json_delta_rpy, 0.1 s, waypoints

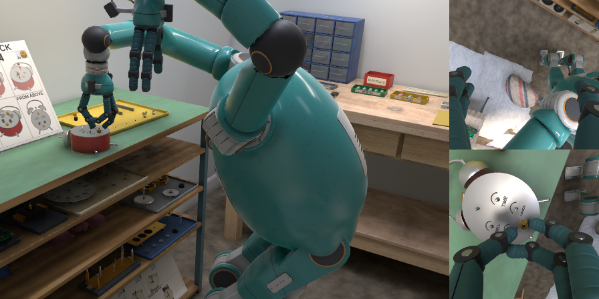R 487 -26 82, 0 -1 -100, -100 8 0, 1, tips 0 -17 146, 12 15 147, -12 -13 125. L 248 362 328, 0 0 -100, 0 -100 0, 126, tips 0 75 145, 12 -74 147, -12 -74 147. Base. Camera 14 1334 559, 8 -93 -36, -99 -11 6

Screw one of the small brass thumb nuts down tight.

{"right": {"position": {"x": -4.1, "y": -0.9, "z": -0.3}, "rotation": {"roll": 0.0, "pitch": 0.5, "yaw": 40.2}, "grip": 0.00, "thumb": {"thumb_x": 0.0, "thumb_y": 1.5, "thumb_z": -0.4}, "index": {"index_x": 0.0, "index_y": 0.4, "index_z": -0.3}, "middle": {"middle_x": 0.0, "middle_y": -0.2, "middle_z": 0.3}}, "left": {"position": {"x": 0.2, "y": 0.0, "z": 0.0}}, "base": {"forward": 0.4, "left": 0.0, "turn_left": 0.0}}
